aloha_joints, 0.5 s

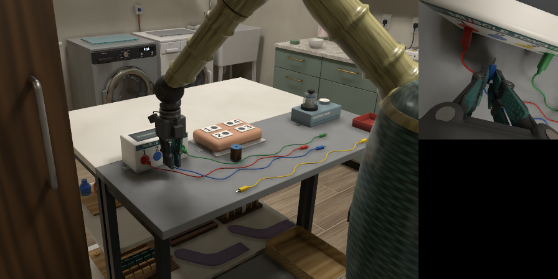R joints 140 -11 1 99 12 -41 20, 770 -129 915, 0 0 -100, -38 -93 0, 11. Torso joints 571. Base. Camera 82 774 1478, 48 -78 -40, -85 -52 0
[2.442, -0.185, 0.009, 1.731, 0.205, -0.708, 0.356, 0.10, 0.571, 0.000, 0.000, 0.000]

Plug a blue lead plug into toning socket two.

[2.423, -0.184, 0.004, 1.693, 0.200, -0.728, 0.358, 0.00, 0.571, 0.000, 0.000, 0.000]
